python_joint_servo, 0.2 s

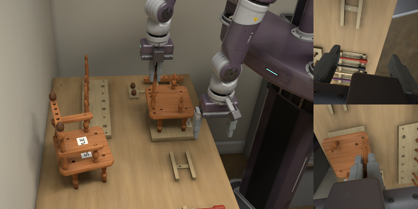R joints -5 29 11 115 0 25 -61, 413 -157 271, 0 0 -100, 91 -41 0, 10. L joints -19 27 30 110 0 12 -96, 361 84 204, 0 0 -100, -91 42 -1, 90. Torso joints 863. Base. Camera 970 667 925, -45 -65 -61, -84 53 6
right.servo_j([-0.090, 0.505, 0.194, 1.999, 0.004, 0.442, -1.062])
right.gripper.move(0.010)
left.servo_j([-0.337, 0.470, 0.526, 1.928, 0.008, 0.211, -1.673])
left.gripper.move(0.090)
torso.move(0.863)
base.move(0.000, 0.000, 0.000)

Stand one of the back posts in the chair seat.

right.servo_j([-0.101, 0.510, 0.212, 2.015, 0.016, 0.408, -1.062])
right.gripper.move(0.000)
left.servo_j([-0.336, 0.472, 0.525, 1.926, 0.009, 0.212, -1.675])
base.move(0.000, 0.000, 0.001)
